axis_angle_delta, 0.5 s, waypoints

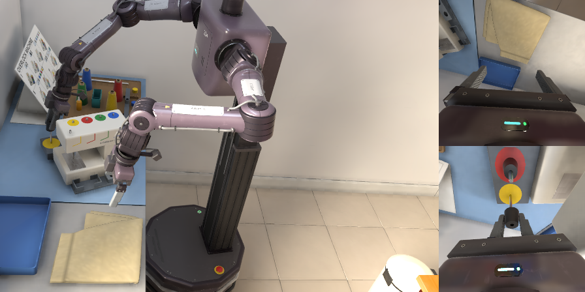R 643 -148 137, 32 12 -94, -35 94 0, 30. L 479 409 320, 24 -11 -97, 1 99 -11, 110. Base. Camera 627 1388 1282, -33 -72 -61, -94 28 18

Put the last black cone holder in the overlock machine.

right position: 0.0 0.0 -1.1; rotation: -0.26 -0.97 -0.02 0.4; gripper: 0.0
left position: 0.0 0.0 0.0
base: 0.0 0.0 0.0
